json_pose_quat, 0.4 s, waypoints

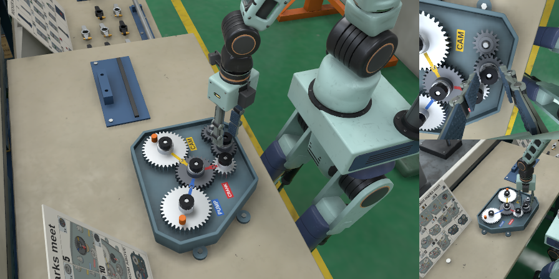R 299 -32 101, 0 0 -100, -91 -41 1, 40. Base. Camera 605 551 828, -27 -60 -75, -94 34 7
{"arm": {"position": [0.299, -0.032, 0.101], "rotation": [0.003, 0.841, -0.541, -0.001], "gripper": 0.040}, "base": [0.000, 0.000, 0.000]}

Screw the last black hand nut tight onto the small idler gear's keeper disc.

{"arm": {"rotation": [0.002, 0.841, -0.541, 0.000], "gripper": 0.018}}
